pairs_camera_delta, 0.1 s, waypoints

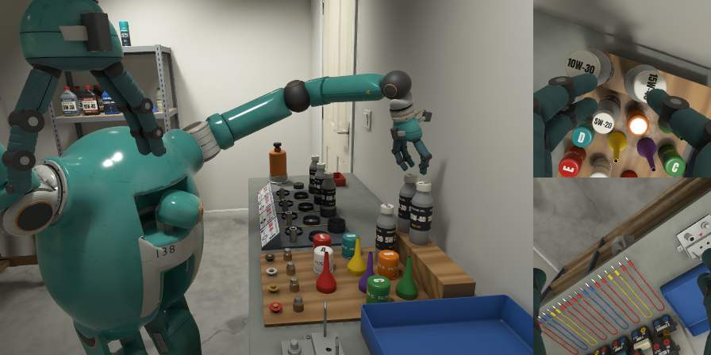R -176 -21 369, 4 96 29, 50 -27 82, 126, tips 0 -75 146, 12 74 147, -12 74 147. L 406 -31 977, 36 85 39, 32 28 -90, 41, tips 0 30 145, 12 -28 147, -12 -29 147. Base. Camera 572, -4 -96 -29

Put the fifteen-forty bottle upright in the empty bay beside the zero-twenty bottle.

R: position x=+0 y=+0 z=+0 rotation rx=+0.0 ry=+0.1 rz=+0.0 | L: position x=+13 y=+15 z=-22 rotation rx=-0.1 ry=+0.0 rz=+0.0 thumb thumb_x=+0 thumb_y=+0 thumb_z=+0 index index_x=+0 index_y=+0 index_z=+0 middle middle_x=+0 middle_y=+0 middle_z=+0 | base forward=+0 left=-1 turn_left=+0.0
